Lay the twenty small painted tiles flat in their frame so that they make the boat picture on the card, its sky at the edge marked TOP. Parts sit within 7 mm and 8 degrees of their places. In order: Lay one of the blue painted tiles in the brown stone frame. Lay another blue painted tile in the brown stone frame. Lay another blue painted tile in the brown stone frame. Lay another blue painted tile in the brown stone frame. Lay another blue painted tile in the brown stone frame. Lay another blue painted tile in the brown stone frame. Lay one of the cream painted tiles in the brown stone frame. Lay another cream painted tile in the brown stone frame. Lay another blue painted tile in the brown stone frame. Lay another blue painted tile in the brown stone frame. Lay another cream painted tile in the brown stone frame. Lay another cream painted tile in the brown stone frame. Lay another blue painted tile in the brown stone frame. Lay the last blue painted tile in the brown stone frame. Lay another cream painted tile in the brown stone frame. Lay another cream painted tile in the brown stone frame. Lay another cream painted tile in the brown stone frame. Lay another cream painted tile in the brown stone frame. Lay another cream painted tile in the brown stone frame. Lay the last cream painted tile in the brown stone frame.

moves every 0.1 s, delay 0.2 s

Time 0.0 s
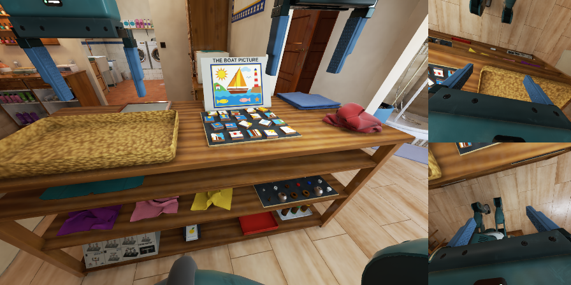C535 R537511318501600500599499517110e592481274 L450519314501600501402501482110e405480255 E490535

hold
R500498500 L500498500
R500491500e500491500 L500491500e500491500
R500483500e500482500 L500483500e500482500
R500477500e500477500 L500476500e500477500
R500473500e498477500 L500473500e501477500
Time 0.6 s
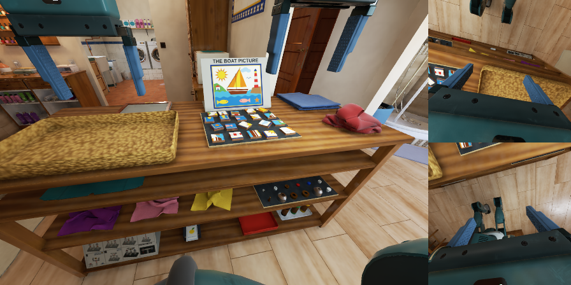C535 R537510318501600499599499517110e591480273 L450519314501600501402501482110e406479255 E490535

R500474500e498477500 L500474500e501478500
R500477500e499479500 L500477500e500479500
R500480500e500480500 L500480500e500479500
R500481500e500480500 L500481500e500479500
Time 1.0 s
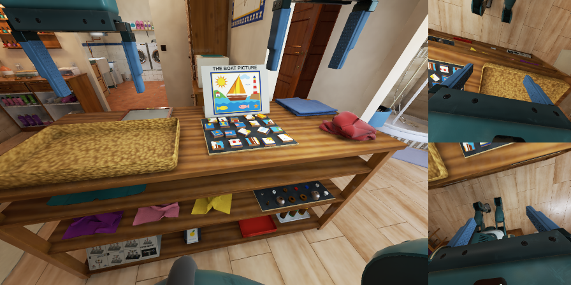C535 R537509318501600500599499517110e591480273 L450517314501600501402501482110e406479255 E490535

R500481500e501480500 L500481500e499480500
R500485500e502480500 L500485500e498480500
R500493500e502488500 L500493500e498487500
hold
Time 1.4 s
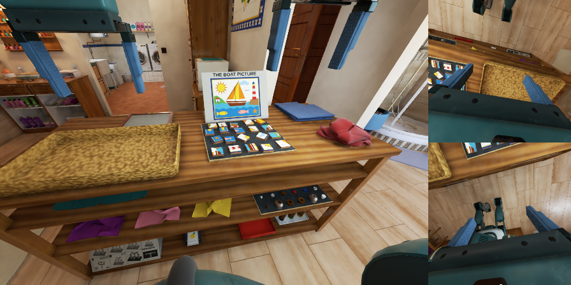C535 R537510318501600500599499517110e591480274 L450518314501600501402501482110e406479255 E490535

hold
R500499500
hold
hold
B501501496
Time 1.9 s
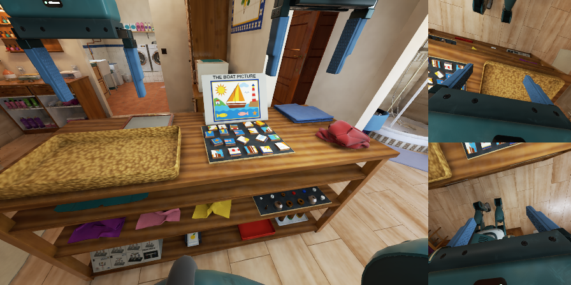C535 R537511318501600499599499517110e592481274 L450519314501600501402501482110e405480255 E490535

B502502489
B504503479
B506504470
B508506462
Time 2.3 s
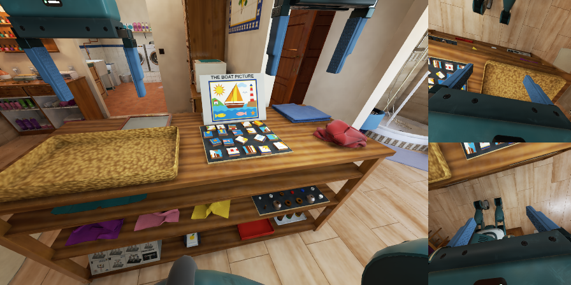C535 R537511318501600500599499517110e592481274 L450519314501600501402501482110e405480255 E490535

B509507454
B511508447
B512509440
B514510433
